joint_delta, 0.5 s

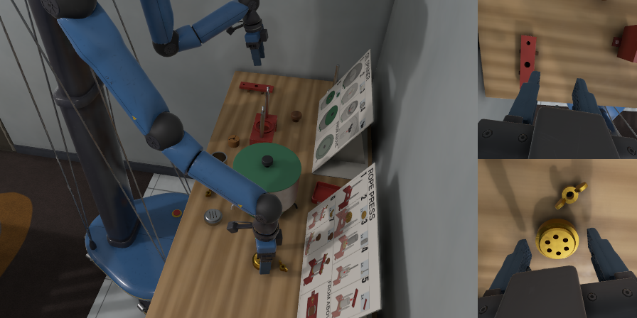R joints 17 28 44 0 -72 -32, 558 -356 29, -1 0 -100, 26 -97 0, 76. L joints 34 -1 114 8 -104 -36, 417 398 202, 20 -2 -98, -8 -100 0, 45. Torso joints 830. Base. Camera 619 -1009 1083, -14 69 -71, 98 20 0

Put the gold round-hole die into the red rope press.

R501514454503535497443 B500500500
